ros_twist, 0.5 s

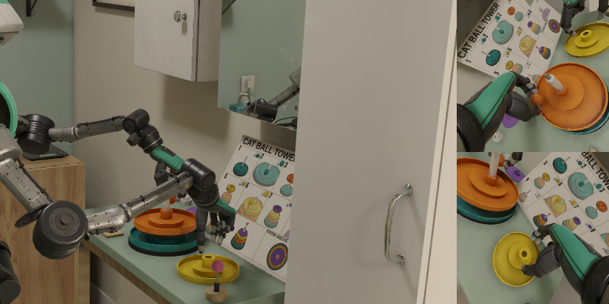R 579 -209 76, -1 0 -100, 74 67 -1, 60, tips 15 9 124, 24 84 125, 6 85 125, -10 40 66, -21 39 59. L 570 64 111, 1 1 -100, -87 49 0, 25, tips 15 -25 124, 24 -66 125, 6 -64 125, -10 -43 56, -22 -41 51. Base. Camera -13 -1717 696, 37 90 -24, 93 -37 5

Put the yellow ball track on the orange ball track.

right_twist: {linear: {x: 0.002, y: 0.002, z: -0.068}, angular: {x: 0.00, y: 0.00, z: 0.00}}
right_gripper: {position: 0.026}
right_thumb: {thumb_x: 0.000, thumb_y: 0.035, thumb_z: 0.000}
right_index: {index_x: 0.000, index_y: -0.039, index_z: 0.000}
right_middle: {middle_x: 0.000, middle_y: -0.038, middle_z: 0.000}
right_ring: {ring_x: 0.000, ring_y: 0.000, ring_z: 0.000}
right_little: {little_x: 0.000, little_y: 0.000, little_z: 0.000}
left_twist: {linear: {x: 0.002, y: 0.003, z: -0.052}, angular: {x: 0.00, y: 0.00, z: 0.00}}
left_gripper: {position: 0.010}
left_thumb: {thumb_x: 0.000, thumb_y: 0.000, thumb_z: 0.000}
left_index: {index_x: 0.000, index_y: 0.000, index_z: 0.000}
left_middle: {middle_x: 0.000, middle_y: 0.000, middle_z: 0.000}
left_ring: {ring_x: 0.000, ring_y: 0.000, ring_z: 0.000}
left_little: {little_x: 0.000, little_y: 0.000, little_z: 0.000}
cmd_vel: {linear: {x: 0.000, y: 0.000}, angular: {z: 0.000}}
